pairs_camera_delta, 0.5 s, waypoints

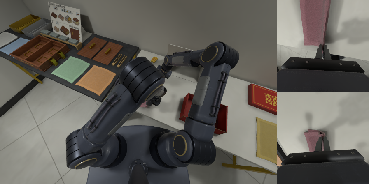R 169 -108 879, -17 42 89, 89 45 -4, 4. L 69 82 769, -17 42 89, 89 45 -4, 4. Base. Head 0 60. Camera 777, 0 -50 -87

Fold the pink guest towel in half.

R: position x=+45 y=+39 z=+26 rotation rx=+2.8 ry=-4.5 rz=+2.6 | L: position x=+46 y=+40 z=+27 rotation rx=+2.7 ry=-4.5 rz=+2.6 grip=+1 | base forward=+0 left=+0 turn_left=+0.0 | head pan=+0.0 tilt=-0.1
